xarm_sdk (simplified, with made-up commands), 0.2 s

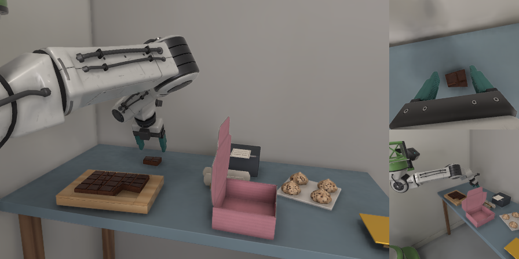R 1057 6 60, 50 -1 -87, -2 -100 0, 73. Camera 65 -319 402, 95 17 -26, 18 -98 3
arm.set_servo_cartesian([1056.6, 5.9, 60.0, 180.0, -30.1, -1.1])
arm.set_gripper_position(656)

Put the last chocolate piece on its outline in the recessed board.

arm.set_servo_cartesian([1058.9, 5.2, 54.6, 179.9, -30.1, -1.1])
